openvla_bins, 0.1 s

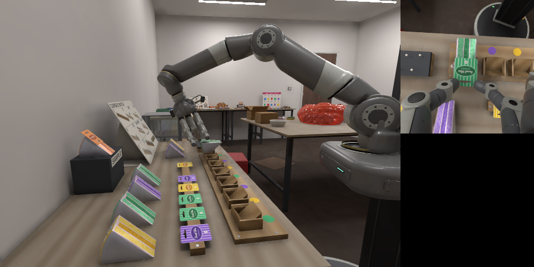R -13 10 895, 42 88 22, 13 18 -98, 25, tips 0 -27 176, 30 116 165, 0 22 178, -30 115 165. Base. Camera 1071, -1 -98 -19

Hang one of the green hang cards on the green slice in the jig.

128 130 129 128 128 128 36 128 128 128 128 128 128 128 128 128 128 128 128 128 128 128
